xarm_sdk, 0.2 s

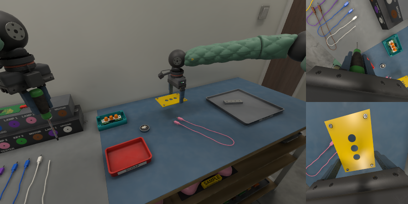R 799 -256 105, -1 0 -100, 99 -14 -1, 99. L 763 313 265, 0 0 -100, 55 -84 0, 29. Base. Camera 267 210 487, 74 -44 -51, -53 -85 -4
right.set_servo_cartesian([799.1, -255.5, 104.6, -179.6, 0.2, 81.7])
right.set_gripper_position(768)
left.set_servo_cartesian([762.7, 312.7, 265.3, -179.8, 0.2, 33.2])
left.set_gripper_position(226)
base.move(0.0, 0.0, 0.0)

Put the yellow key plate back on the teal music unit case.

right.set_servo_cartesian([822.6, -194.1, 105.0, -180.0, 0.1, 81.6])
right.set_gripper_position(695)
left.set_servo_cartesian([762.6, 313.1, 265.6, -179.8, 0.1, 33.2])
left.set_gripper_position(80)
